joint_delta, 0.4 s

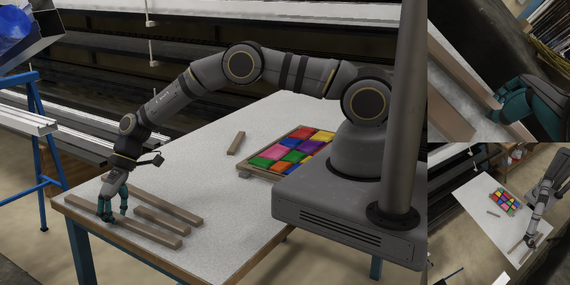R joints -21 69 8 58 -141 -46 84, 516 327 16, 0 0 -100, -5 100 0, 19, tips 12 21 105, 17 53 106, 4 54 105. Torso joints 580. Base. Camera -242 851 575, 59 -70 -39, -77 -63 -4

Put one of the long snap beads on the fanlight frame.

R517403490591516500507486t501515496i499490497m500496498 B500500500
